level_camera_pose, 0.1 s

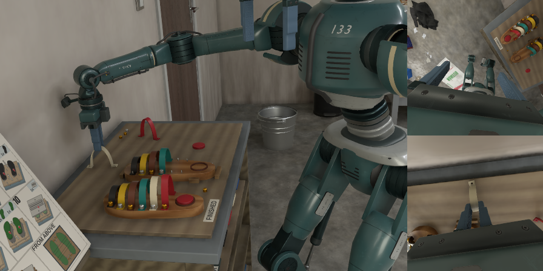R -350 522 1257, 0 100 0, 6 0 100, 17. L 105 162 839, 0 100 0, -50 0 87, 110. Base. Camera 605, -3 38 93, 100 7 0
R413631564500600500506500600017 L526540460500600500450500587110 B500500500

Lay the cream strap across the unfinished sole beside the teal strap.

R413629564500600500507500600013
